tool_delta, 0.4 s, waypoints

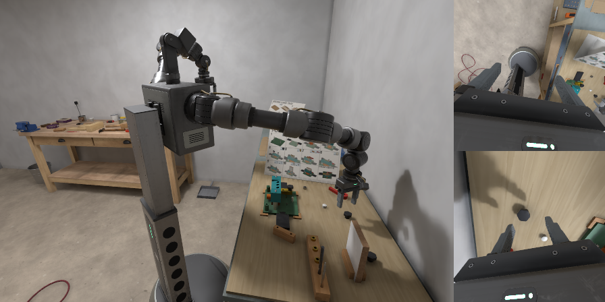R 488 597 814, -1 100 0, -96 -1 -28, 63. L -141 203 1417, 1 100 0, 94 0 -34, 110. Base. Camera 691, -2 37 93, 100 5 0

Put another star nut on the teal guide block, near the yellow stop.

R504485520500501493500 L499500500 B500500500
